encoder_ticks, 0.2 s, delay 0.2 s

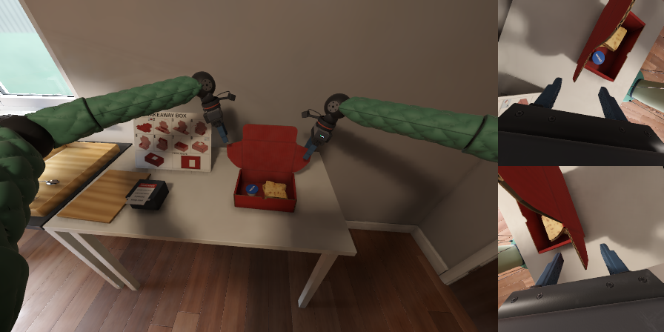R joints 92 47 -94 98 105 -72 -31, 815 -178 200, -2 34 -94, 98 -17 -9, 70. L joints 89 45 -84 97 103 -82 -25, 820 168 256, -4 -31 -95, -97 -22 11, 70. Torso joints 646. Base. Head 5 38. Camera 150 8 637, 78 7 -62, 9 -100 0
3096,2584,977,3165,3240,1225,1700,70,3064,2561,1093,3149,3217,1110,1768,70,646,0,0,2048,2105,2479

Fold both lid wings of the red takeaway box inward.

3096,2585,977,3168,3239,1226,1701,70,3014,2539,1096,3130,3193,1147,1669,70,646,0,0,2048,2105,2479
